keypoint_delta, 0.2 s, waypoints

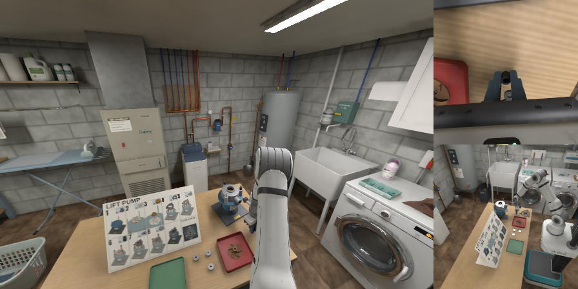R 203 757 560, 0 100 0, 85 0 53, 15. Base. Camera 780, 0 39 92, 100 0 0

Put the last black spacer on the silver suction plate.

R498458501512500508488500492 B500500500
